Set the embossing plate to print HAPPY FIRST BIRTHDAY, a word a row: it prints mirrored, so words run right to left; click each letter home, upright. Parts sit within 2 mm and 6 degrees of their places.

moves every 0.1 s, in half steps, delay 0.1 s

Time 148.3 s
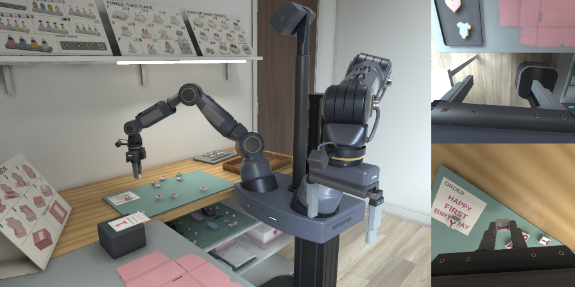C513 R406615589500600499515501599025e475518580 L554573379500600500443500582110e595503445

R580498587500480500500
R580498587502480499500
R580500587502480499500
R580498587500480500500
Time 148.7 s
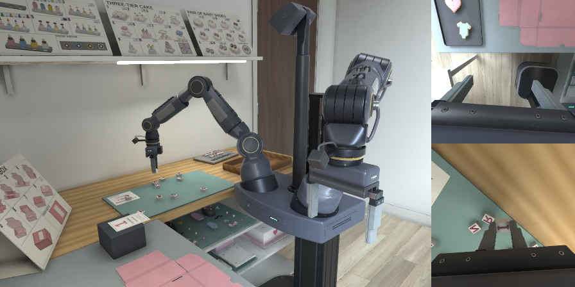C513 R420615606500600499502501600025e483513587 L554573379500600500443500582110e595503445

R581498589500480500500
R578498589500480500500
R580500587500480500500
R581498589502480499500
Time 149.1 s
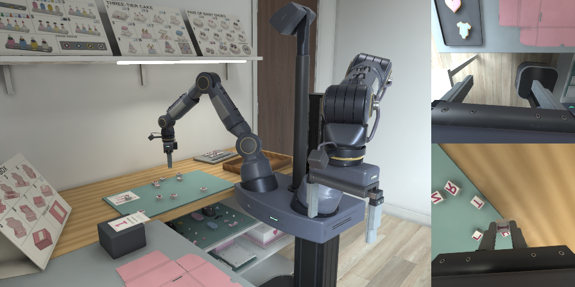C513 R439615626500600499486501599025e492509594 L554573379500600500443500582110e595503445

R581498589502480499500
R578498589500480500500
R580500587500480500500
R580498587500478500500
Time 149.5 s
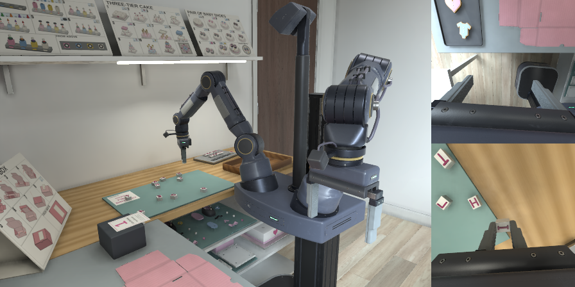C513 R455615645500600499471501596025e496509599 L554573379500600500443500582110e595503445

R580498587500478500500
R582498591502480499500
R580500587502480499500
R580500587500480500500
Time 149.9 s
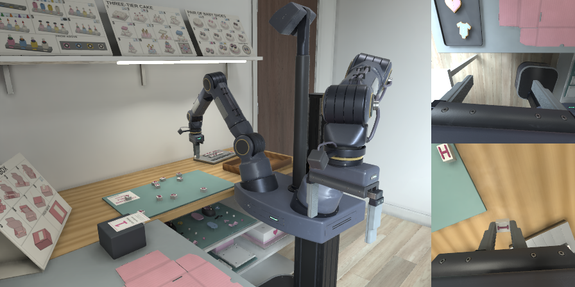C513 R472615663501600500458501591025e498512606 L554573379500600500443500582110e595503445

R579500587500480500500
R580498587501480502500
R581498589501478502500
R581500589500478500500
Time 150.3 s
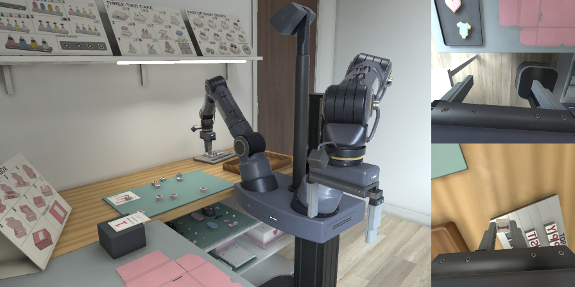C513 R486615679500600499446501584025e499516614 L554573379500600500443500582110e595503445

R580502587502480499500
R581504589502480499500
R577514584501480502500
R573526580501480502500
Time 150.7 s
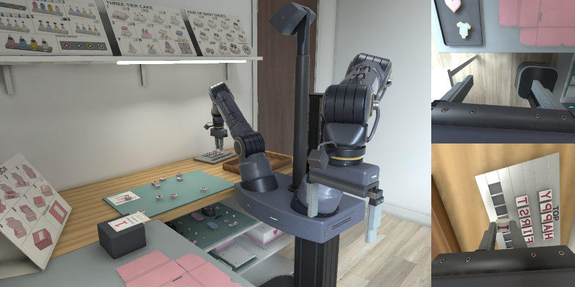C513 R502616697501600500434501575025e503526626 L554573379500600500443500582110e595503445

R556528562500484500500
R541522544502486499500
R519512520
R508504506
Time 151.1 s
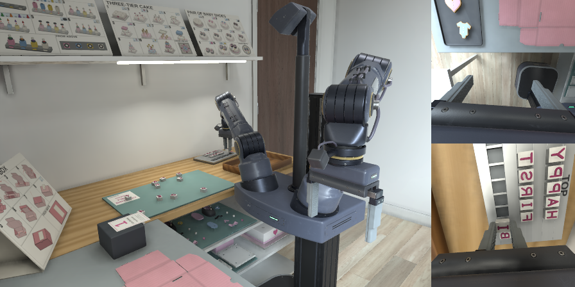C513 R514621711501600499425501566025e510537637 L554572379500600500443500582110e595503445

hold
hold
R499508498
R499516498
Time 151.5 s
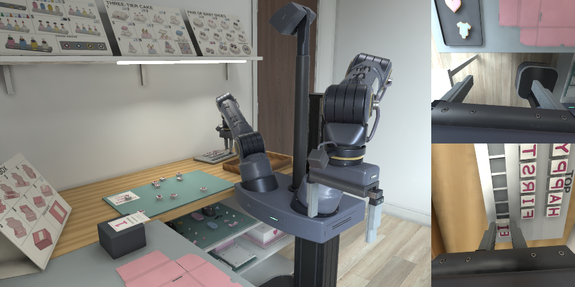C513 R515622712501600500425500566025e511538638 L554572379500600500443500582110e595503445

R499520498
R500516500
R500516500
R502514499
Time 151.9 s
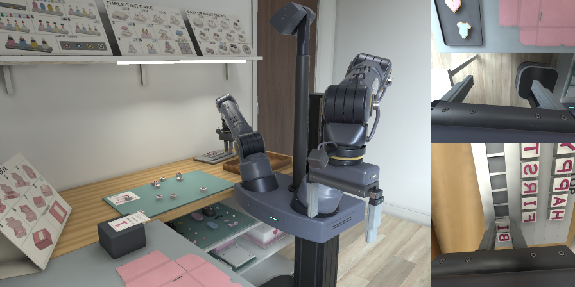C513 R515626712501600500425501566025e510540639 L554572379500600500443500582110e595503445

R502510499
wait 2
R499506498
R499502498
R497500497
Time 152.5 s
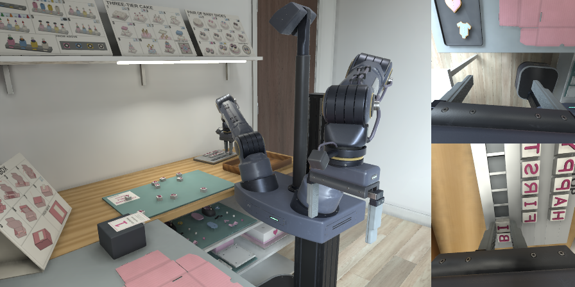C513 R515627712501600500425500566025e510540639 L554573379500600500443500582110e595503445

R499496496
R503496497
hold
R501498502498500501500
